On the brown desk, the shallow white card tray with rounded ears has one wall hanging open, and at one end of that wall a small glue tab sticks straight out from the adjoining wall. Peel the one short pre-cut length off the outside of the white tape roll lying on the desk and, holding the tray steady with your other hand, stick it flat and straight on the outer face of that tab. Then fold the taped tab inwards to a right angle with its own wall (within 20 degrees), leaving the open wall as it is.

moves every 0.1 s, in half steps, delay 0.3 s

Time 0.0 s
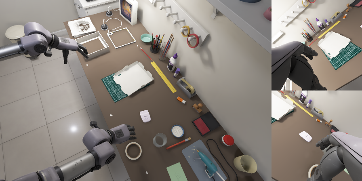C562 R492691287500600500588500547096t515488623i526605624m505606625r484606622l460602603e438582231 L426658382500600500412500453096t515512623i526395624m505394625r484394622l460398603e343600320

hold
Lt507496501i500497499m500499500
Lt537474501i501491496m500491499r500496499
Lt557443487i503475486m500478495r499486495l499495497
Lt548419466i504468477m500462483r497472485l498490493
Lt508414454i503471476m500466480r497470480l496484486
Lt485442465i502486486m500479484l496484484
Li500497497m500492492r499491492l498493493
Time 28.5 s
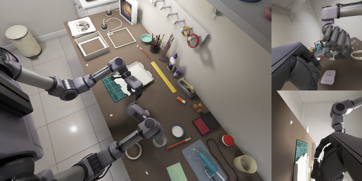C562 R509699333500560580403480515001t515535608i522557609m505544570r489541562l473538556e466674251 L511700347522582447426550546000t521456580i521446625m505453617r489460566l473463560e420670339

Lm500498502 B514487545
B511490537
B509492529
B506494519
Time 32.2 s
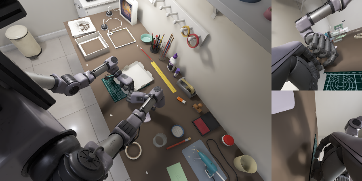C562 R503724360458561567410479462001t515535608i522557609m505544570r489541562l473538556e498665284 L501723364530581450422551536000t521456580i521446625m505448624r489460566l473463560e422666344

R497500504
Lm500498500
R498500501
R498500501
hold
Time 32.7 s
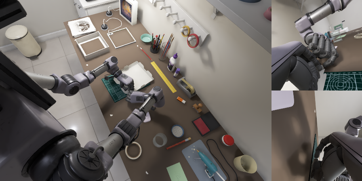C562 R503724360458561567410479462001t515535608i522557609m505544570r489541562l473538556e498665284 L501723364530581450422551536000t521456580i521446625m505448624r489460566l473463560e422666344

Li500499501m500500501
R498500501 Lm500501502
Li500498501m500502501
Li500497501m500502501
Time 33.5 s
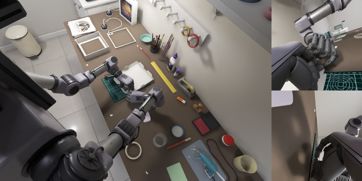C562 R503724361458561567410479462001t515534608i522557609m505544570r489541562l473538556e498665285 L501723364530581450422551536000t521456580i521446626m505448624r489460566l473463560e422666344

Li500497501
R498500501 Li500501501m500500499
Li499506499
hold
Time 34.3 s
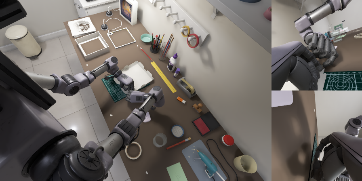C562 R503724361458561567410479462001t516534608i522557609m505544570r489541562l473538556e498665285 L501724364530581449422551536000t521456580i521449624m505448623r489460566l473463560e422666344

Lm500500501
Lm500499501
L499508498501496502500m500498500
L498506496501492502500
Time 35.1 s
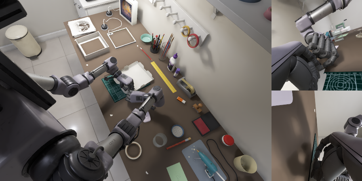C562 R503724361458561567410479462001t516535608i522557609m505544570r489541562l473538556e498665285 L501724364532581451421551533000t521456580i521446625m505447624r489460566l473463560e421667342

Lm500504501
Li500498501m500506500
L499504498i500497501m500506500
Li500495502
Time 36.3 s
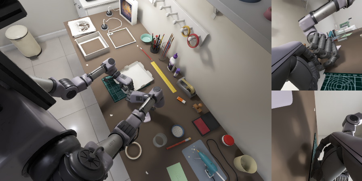C562 R503724361459561568409479465001t516535608i522556609m505544570r489541562l473538556e497666284 L501724364535581452419551528000t521456580i521445625m505447623r489460566l473463560e418669339

Li500501500m500505500
Rt499502500 Li500501500m500506500
Lm500506500
Li500498501
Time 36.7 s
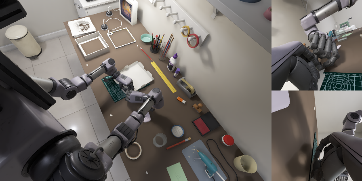C562 R503724361462561570408479468001t516535608i522556609m505544570r489541562l473538556e496667282 L501724364535581452419551528000t521456580i521445625m505447623r489460566l473463560e418669340

Li500496502m500502500
Li501493502m500499500
Li501492502m500498500
Li501494501m500497499
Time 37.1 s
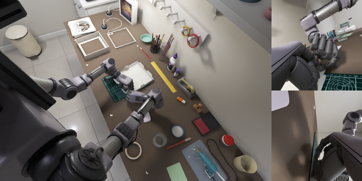C562 R502724361462561570407479468000t515535608i522556609m505544570r489541562l473538556e495667282 L501723364535581452419552528000t521456580i521448625m505450624r489460566l473463560e418669339

Li501494501m500497499
R496500500
Li500495500
Lm500501502
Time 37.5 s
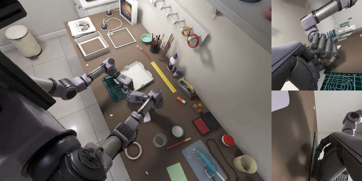C562 R502724361462561570407479468000t515535608i522556609m505544570r489541562l473538556e495667281 L501724364535581452419551528000t521456580i521446625m505447623r489460566l473463560e418669339

Li500496501m500504501
Rt500502499 Li500501501m500506500
Li500505499m500506500
Li499506499
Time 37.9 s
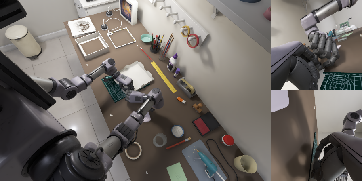C562 R502724361462561570407479468001t515534608i522556609m505544570r489541562l473538556e495668281 L501724365535581452419551528000t521456580i521445624m505447623r489460566l473463560e418669339

R497500499 Li500504500m500503500
Li500497502m500499500
Li500495501m500497499
Li500494501m500494500
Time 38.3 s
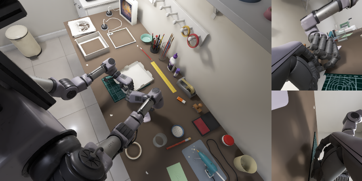C562 R502724361462561570407479468000t515535608i522556609m505544570r489541562l473538556e495667281 L501723364535581452419552528000t521456580i521451624m505451624r489460566l473463560e418669339

Li501494501m500494500
Li501493501m500494501
Li501492502m500496502
Li501492502m500500502
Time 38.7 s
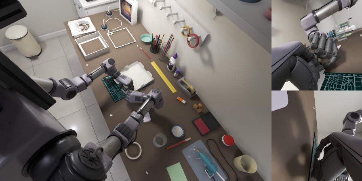C562 R502724361462561570407479468000t515535608i522556609m505544570r489541562l473538556e495668281 L501724364535581452419551528000t521456580i521447625m505447623r489460566l473463560e418669339

Li500496502m500505500
Li500500501m500506500
Li500503500m500506500
Li500501500m500506500
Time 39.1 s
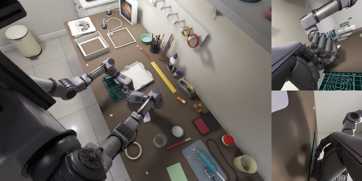C562 R502724361462561570407479468000t516535608i522556609m505544570r489541562l473538556e495668281 L501724365535581452419551528000t521456580i521444625m505445623r489460566l473463560e418669339

Li500498501
Li500495502m500503499
Li501493502m500501498
Rt500500501i500501500 L496508497499502503500i501492502m500498499
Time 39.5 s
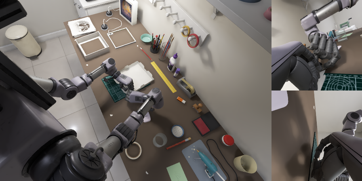C562 R502724361462561570407479468000t515535608i522556609m505544570r489541562l473538556e495668281 L501723364535581452419552528000t521456580i521448625m505450624r489460566l473463560e418669339

Rt500496501i500505501m500500502r500499502l500500502 L499506498499506503500i501494501m500497499
Rt500492501i501509501m500500504r500499503l500500503 L499506498501510502500i501494501m500498499
R500502500t500491502i501509501r500499503 L499504498500514500500
R501500497t499493502r500500502 L500502500500512500500i500496500m500501500
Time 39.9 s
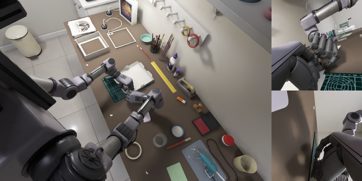C562 R502724361462561570407479468000t516535608i522557609m505544570r489541562l473538556e495668281 L501724364534581452419551529000t521456580i521446625m505447624r489460566l473463560e418669340

R504500498t499495500i500502500 L500498500i500499500m500504501
R503502496 L498496501499498503500i500503500m500506500
R502502495t500500499 L498496505500494504500i500505500m500506500
R504500494t500502500 L507496514499488503500i500503500m500505500
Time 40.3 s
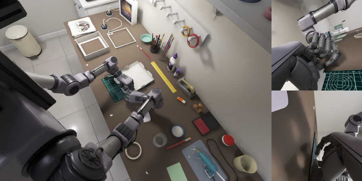C562 R502724361462561570407479468014t515526609i523566610m505544574r489540566l473538559e495668281 L501724365530581450422551536000t521456580i521442625m505446623r489460566l473463560e422666344

R505500493 L523496522500482500500m500502500
R507500496 L530498527500476500500m500498499
R510500502499500498500 L532502524500476500500m500494500
R509498504500498496500 L523508518500482500500m500496500
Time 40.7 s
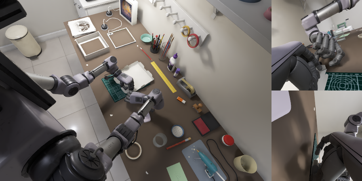C562 R503724360462561570408479468014t515526608i523566610m505544574r489540566l473538559e495668280 L502723367532581451419550530000t521456580i521446626m505452624r489460566l473463560e421667343

R509498504499498494500 L512508510
R510498506500498496500 L502510504
R510498506500498496500 L500512500m500500501
R508498503500500496500 L497512499501498502500m500501502
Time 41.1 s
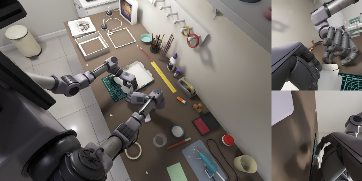C562 R505724360463562569407481468014t515526609i523566610m505544574r489540566l473538559e497667281 L508723371538581456415550518000t521456580i521446626m505448623r489460566l473463560e422666343

R502500499 Lm500503501
Lm500504501
L495514496m500505500
Lm500506499
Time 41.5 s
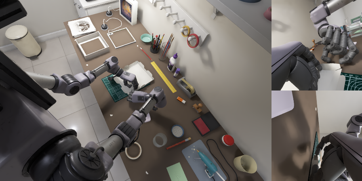C562 R507723361465563569407484467014t515526609i523566610m505544574r489540566l473538559e497666282 L509724372540581457415550517000t521456580i521446626m505447624r489460566l473463560e422666344

Lm500506498
hold
Lm500504497
R496500497
Lm500503497
Lm500503498
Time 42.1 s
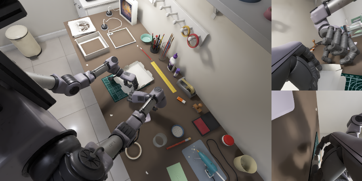C562 R507724361465563569407484467014t515526609i523566610m505544574r489540566l473538559e497667282 L509723372540581457416551517000t521456580i521446626m505448624r489460566l473463560e422666344

Lm500504500
Lm500506500
R496502502
R495502507500498500500 Lm500506500
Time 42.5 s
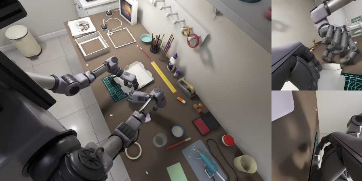C562 R507724360465563569407484467014t515526609i523566610m505544574r489540566l473538559e497667282 L509724372540581457415550517000t521456580i521446626m505447622r489460566l473463560e422666344

R494500510 Lm500506500
R493500508500510500500
R493502504500522500500 Lm500504499
R491502500500526500500 Lm500503499
